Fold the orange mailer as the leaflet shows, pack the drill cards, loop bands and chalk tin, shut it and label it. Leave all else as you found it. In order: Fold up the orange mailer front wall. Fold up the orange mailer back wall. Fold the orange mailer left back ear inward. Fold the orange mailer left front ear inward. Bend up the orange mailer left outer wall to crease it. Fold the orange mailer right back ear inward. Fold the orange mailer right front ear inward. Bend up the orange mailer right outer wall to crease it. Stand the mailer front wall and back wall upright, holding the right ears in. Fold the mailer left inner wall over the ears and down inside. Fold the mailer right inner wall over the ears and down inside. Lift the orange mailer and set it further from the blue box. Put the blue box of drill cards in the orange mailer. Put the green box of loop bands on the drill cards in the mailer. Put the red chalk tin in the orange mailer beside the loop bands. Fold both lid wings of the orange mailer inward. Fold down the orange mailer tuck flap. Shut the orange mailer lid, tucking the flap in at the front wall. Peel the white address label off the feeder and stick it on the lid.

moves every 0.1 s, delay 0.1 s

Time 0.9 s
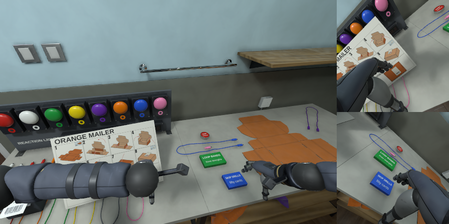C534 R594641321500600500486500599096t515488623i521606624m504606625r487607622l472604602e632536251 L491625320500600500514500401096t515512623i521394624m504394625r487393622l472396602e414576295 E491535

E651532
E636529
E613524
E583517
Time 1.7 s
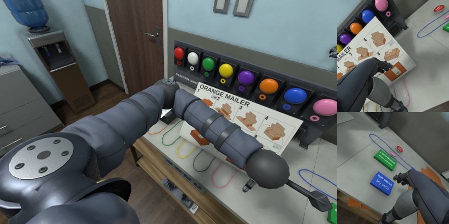C545 R635636216500600500566500575096t515488623i521606624m504606625r487607622l472604602e607531142 L568620294500600500434500425096t515512623i521394624m504394625r487393622l472396602e499571337 E541545

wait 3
E498500
E482500
E454500
E419500
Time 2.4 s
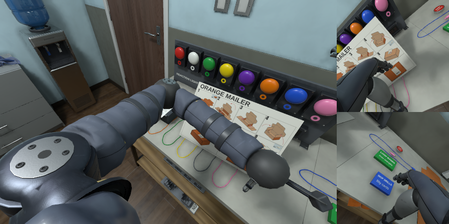C545 R635636216500600500566500575096t515488623i521606624m504606625r487607622l472604602e607531142 L568620294500600500434500425096t515512623i521394624m504394625r487393622l472396602e498571337 E541545

E390499
E373499
E372499
E387499
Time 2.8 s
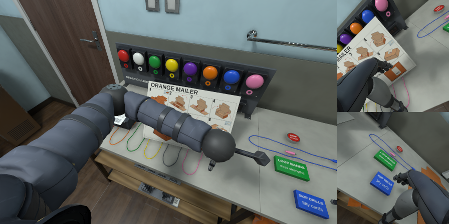C545 R627636273500600500530500596096t515488623i521606624m504606625r487607622l472604602e632531193 L534620316500600500470500404096t515512623i521394624m504394625r487393622l472396602e453572327 E517545

E417499
hold
hold
hold
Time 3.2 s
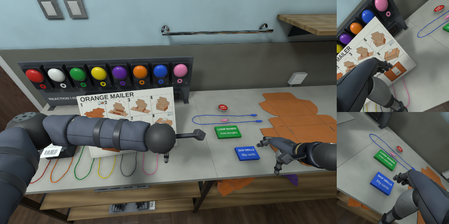C544 R597636319500600500489500599096t515488623i521606624m504606625r487607622l472604602e633531249 L495620322500600500511500401096t515512623i521394624m504394625r487393622l472396602e416572300 E493545

hold
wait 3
B500500499
B500500495
B499500488
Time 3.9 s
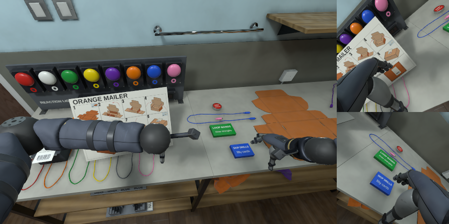C544 R595636322500600500487500599096t515488623i521606624m504606625r487607622l472604602e633531252 L492620322500600500513500401096t515512623i521394624m504394625r487393622l472396602e414572298 E492545

B499500480
B499500473
R501500499 B499500467
L501500500 B498500460
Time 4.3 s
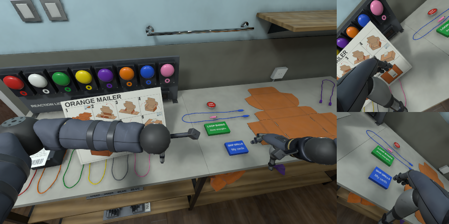C544 R595636322500600500487500599096t515488623i521606624m504606625r487607622l472604602e633531252 L492620322500600500513500401096t515512623i521394624m504394625r487393622l472396602e414572298 E492545

B498500454
B498500448
R501500499 B498500443
B497500438
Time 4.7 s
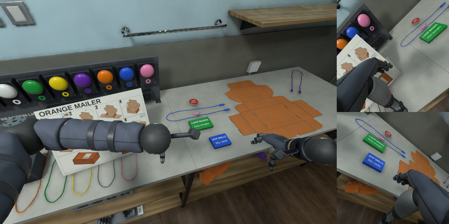C544 R595636322500600500487500599096t515488623i521606624m504606625r487607622l472604602e633531252 L493620322500600500513500401096t515512623i521394624m504394625r487393622l472396602e415572298 E492545

B497500434
B497500430
R500499499 B497500426
L501500500 B497500422
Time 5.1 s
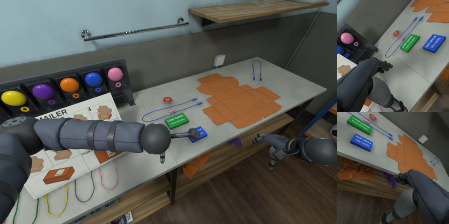C544 R595636321500600500487500599096t515488623i521606624m504606625r487607622l472604602e634531248 L493620322500600500513500401096t515512623i521394624m504394625r487393622l472396602e417572300 E492545

B497500420
B496500418
B496500416
B496500415
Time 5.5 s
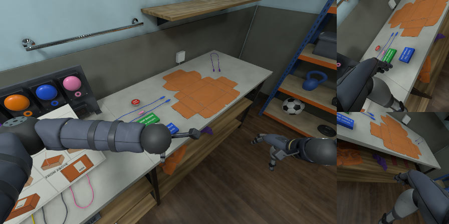C544 R595636321500600500487500599096t515488623i521606624m504606625r487607622l472604602e632531251 L493620322500600500513500401096t515512623i521394624m504394625r487393622l472396602e415572298 E492545

B497500415
R500500500 B497500416
B496500417
B496500419
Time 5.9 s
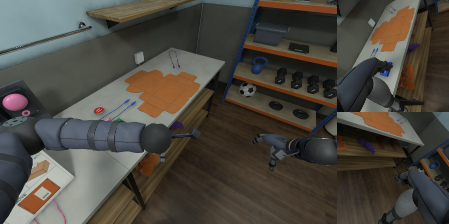C544 R595636321500600500487500599096t515488623i521606624m504606625r487607622l472604602e632531251 L493620322500600500513500401096t515512623i521394624m504394625r487393622l472396602e415572298 E492545

B497500421
B497500423
B497500427
B497500431
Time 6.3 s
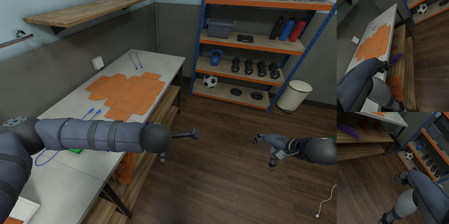C544 R595636321500600500487500599096t515488623i521606624m504606625r487607622l472604602e632531251 L493620322500600500513500401096t515512623i521394624m504394625r487393622l472396602e415572298 E492545

B497500436
B497500440
B497500446
L499500500 B498500452
